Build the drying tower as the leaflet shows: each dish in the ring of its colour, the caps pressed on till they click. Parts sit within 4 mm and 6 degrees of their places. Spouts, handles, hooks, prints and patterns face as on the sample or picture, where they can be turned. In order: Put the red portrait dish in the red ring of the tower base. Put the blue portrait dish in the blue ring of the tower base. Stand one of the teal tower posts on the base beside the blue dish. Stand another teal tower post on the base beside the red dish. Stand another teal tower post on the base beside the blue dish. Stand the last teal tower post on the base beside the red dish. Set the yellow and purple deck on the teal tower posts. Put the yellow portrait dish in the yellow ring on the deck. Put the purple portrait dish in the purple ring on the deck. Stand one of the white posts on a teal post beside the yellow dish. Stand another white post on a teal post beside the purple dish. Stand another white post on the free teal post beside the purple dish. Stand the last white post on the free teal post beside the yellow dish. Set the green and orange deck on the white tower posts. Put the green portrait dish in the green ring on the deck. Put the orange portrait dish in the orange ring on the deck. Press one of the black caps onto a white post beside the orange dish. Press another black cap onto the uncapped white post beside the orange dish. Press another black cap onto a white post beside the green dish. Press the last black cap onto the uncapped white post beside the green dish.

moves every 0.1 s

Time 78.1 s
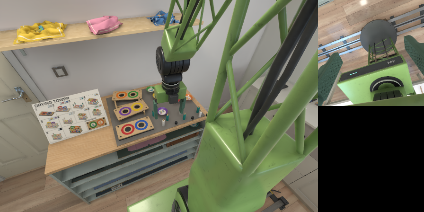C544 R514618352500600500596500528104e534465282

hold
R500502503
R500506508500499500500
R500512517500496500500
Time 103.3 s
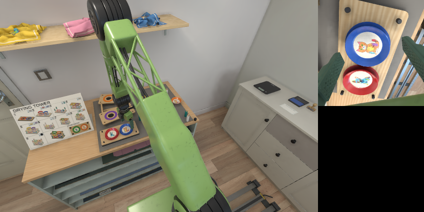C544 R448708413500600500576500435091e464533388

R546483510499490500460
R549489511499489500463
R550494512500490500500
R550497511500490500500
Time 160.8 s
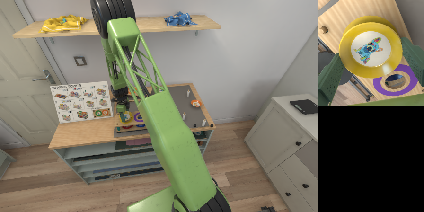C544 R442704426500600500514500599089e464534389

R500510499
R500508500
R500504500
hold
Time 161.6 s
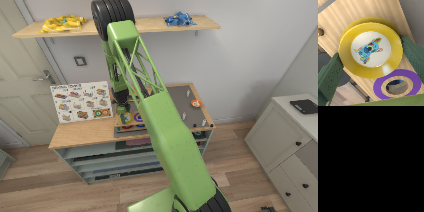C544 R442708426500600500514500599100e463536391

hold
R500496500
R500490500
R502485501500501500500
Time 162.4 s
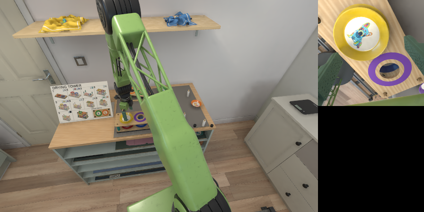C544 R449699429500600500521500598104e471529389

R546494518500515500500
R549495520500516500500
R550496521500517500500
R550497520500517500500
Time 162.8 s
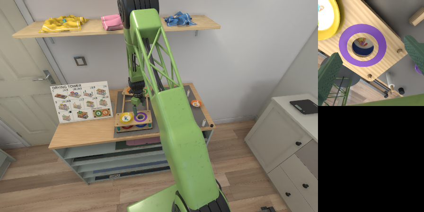C544 R470697437499600500545500589104e487527395

R550498519500516499500
R550499520500516499500
R550499520500517500500
R550502520500517500500
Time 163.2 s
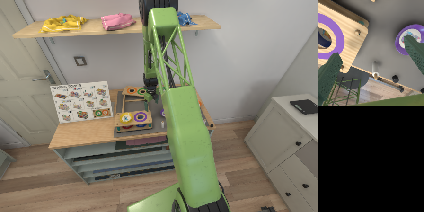C544 R493696446500600500566500575104e504527400

R549508519500516500500
R544519518500516500500
R539529516500517499500
R529536511500516499500
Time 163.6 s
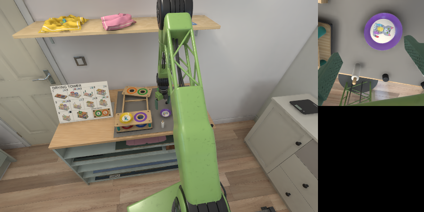C544 R512704454500600500583500555104e518534409

R517537507500513500500
R508531504501510500500
R503521501501506499500
R501511499500503500500
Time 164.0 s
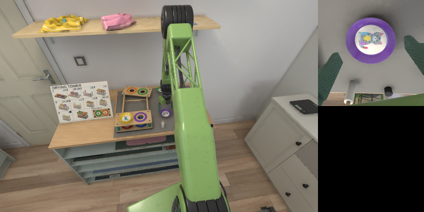C544 R518717456500600500591500541104e521545417

hold
hold
hold
hold
hold
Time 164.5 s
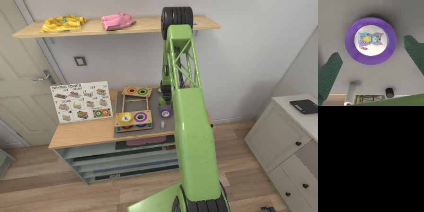C544 R518718456500600500591500541104e522546417

R500505500
R500510501
R500515501
R500517500
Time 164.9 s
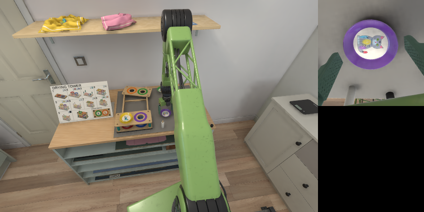C544 R518722456500600500591500541104e522549419

R500515500
R500510500
R500505499
hold
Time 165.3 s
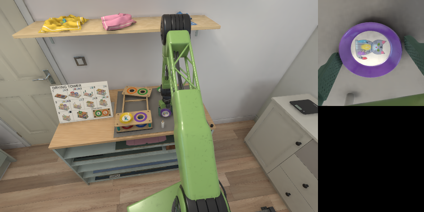C544 R518727456500600500591500541104e521553422

hold
R500500500500500500480
hold
hold
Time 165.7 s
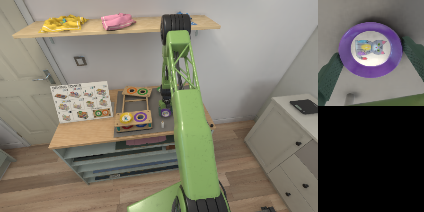C544 R518727456500600500591500541097e521553422

hold
hold
hold
R500500500500500500493
R500499500
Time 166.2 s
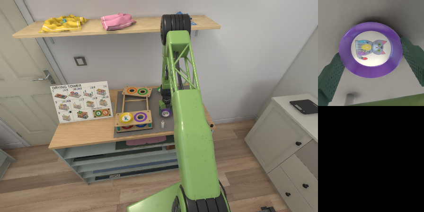C544 R518727456500600500591500541089e521553422

R500497500
R500492500500500500504
R500486500500499500500
R499479499500494500500
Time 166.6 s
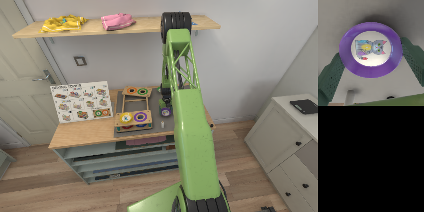C544 R518725456500600500591500541089e521550420

R497474498500488500500
R494472497500484500500
R492472496500482500500
R489473494500482499500
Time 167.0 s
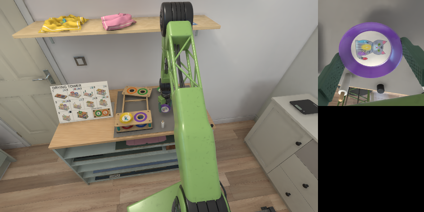C544 R515712454500600500579500561089e520540414

R486475493500482500500
R482479491500481500500
R480481490500481500500
R478484488499482500500
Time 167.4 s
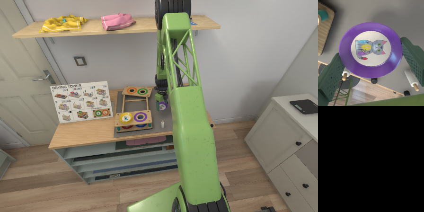C544 R508702451500600500558500581089e515532407

R477487488499482500500
R476491487500482500500
R474493486500482500500
R474494487500482500500
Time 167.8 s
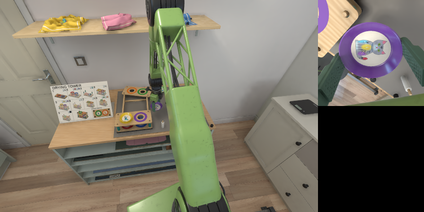C544 R497697445500600500534500594089e507527401

R474495487500482500500
R474497486500482500500
R474498486500482501500
R474499487500481501500
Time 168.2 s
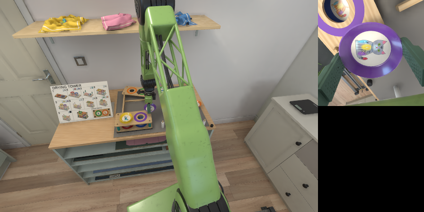C544 R485696439500600500506500600089e498525397

R474499487500481500500
R473501486500482500500
R475504486500483500500
R478509488500483500500
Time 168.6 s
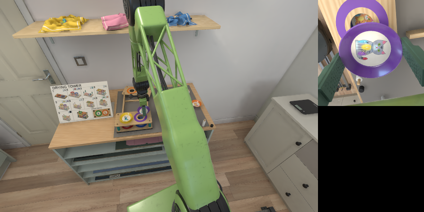C544 R475696433500600500481500598089e489525394

R481513490499484500500
R489512494499488500500
R496509498500493500500
R499504499
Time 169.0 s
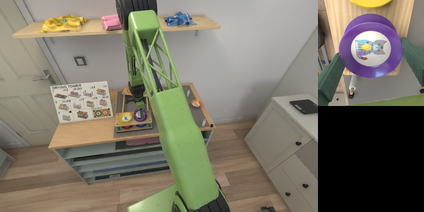C544 R468701430500600500459500591089e483529395

R499502500500499500500
hold
hold
R501503500
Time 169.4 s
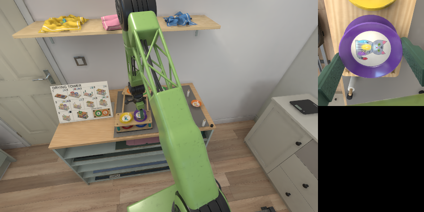C544 R468702430500600500459500591089e483529395

R501507500
R500510500
R500511499
R500509500
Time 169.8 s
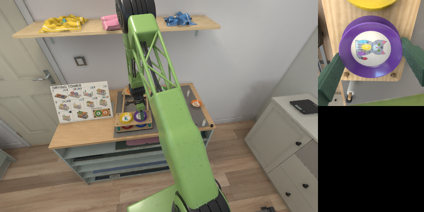C544 R468706430500600500459500591089e482532398

R500507500
hold
R500501500
hold
hold
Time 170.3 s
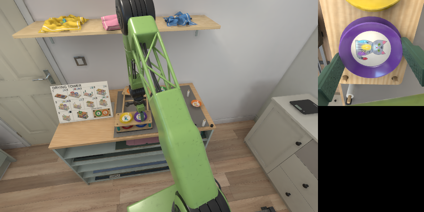C544 R468707430500600500459500591089e482534399

R500501500500500500515
hold
hold
hold
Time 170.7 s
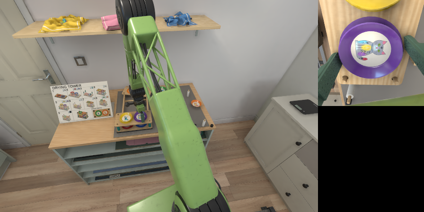C544 R468708430500600500459500591104e482534399

R500496500
R500490500
R503484499
R508482498
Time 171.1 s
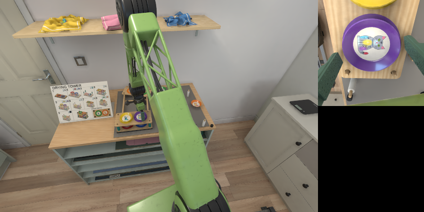C544 R469703429500600500459500591104e483531396

R520483497500501500460
R535486494500501500460
R547490492500500500460
R551494491500500500460
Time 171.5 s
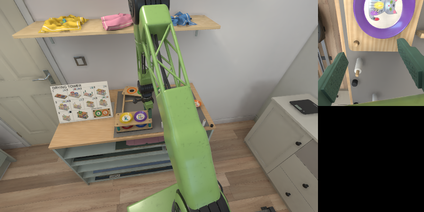C544 R483697427500600500459500591081e494524395

R552500491500500500460
R552506490500500500473
R545515492
R534524494
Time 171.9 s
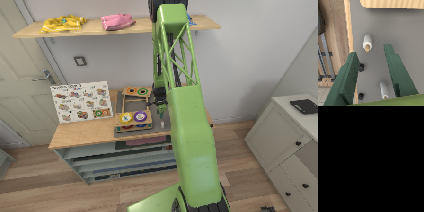C544 R507702423499600500459500591040e510524399

R521526496
R509521499
R502512500
R500505500
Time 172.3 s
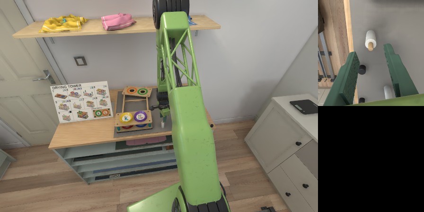C544 R511709422500600500459500591040e514531406

hold
hold
R500500500
R500503500
R500507500
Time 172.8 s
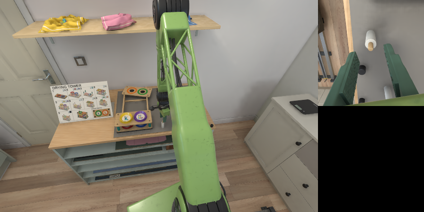C544 R511710422500600500459500591040e514532407

R500515500
R500525500
R500529500
R500525500
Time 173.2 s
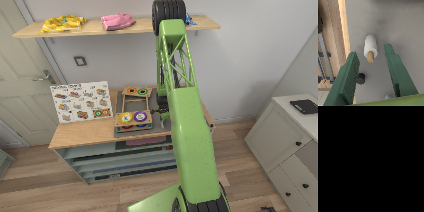C544 R511720422500600500459500591040e513541413

R500519500
R500514500
R500509500
hold
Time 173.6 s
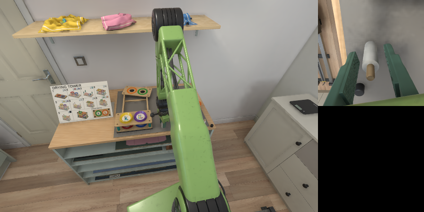C544 R511726422500600500459500591040e512547417

hold
R500500500500500500469
hold
hold
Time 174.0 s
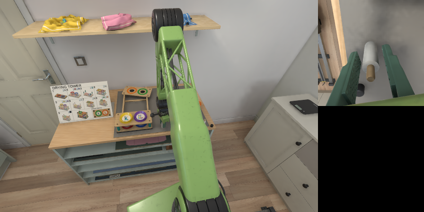C544 R511726422500600500459500591029e512547417

hold
hold
hold
hold
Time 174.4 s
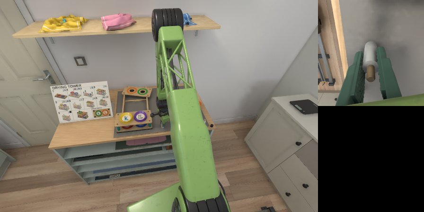C544 R511726422500600500459500591019e512547417

R500499500
R500497500
R500492500
R500486500
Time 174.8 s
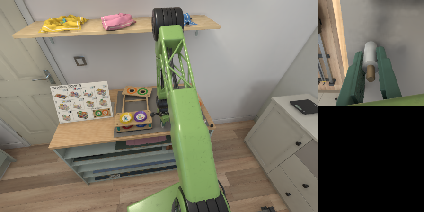C544 R511725422500600500459500591019e512546416

R498475500
R495464499
R488457498
R481455497
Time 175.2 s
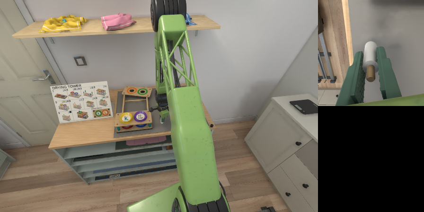C544 R508710422500600501459499591019e511532406

R470460496
R462468495
R455478495
R452486494
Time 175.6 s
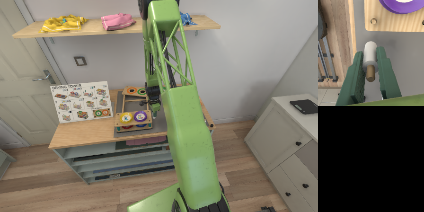C544 R492695420500600500459500591019e500520393

R450493494
R449498493
R448499494
R449499494
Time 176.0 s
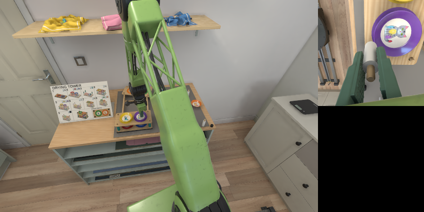C544 R469693417500600500459500591019e484519386

R449500493
R449500493
R449501494
R450502494
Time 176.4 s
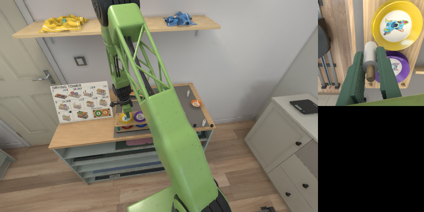C544 R447693414500600500459500591019e468521380

R453504494
R460505494
R473506496
R485507499
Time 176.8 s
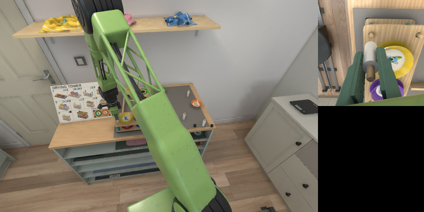C544 R430695412500600500459500591019e457525376

R494505500
hold
hold
R501500500
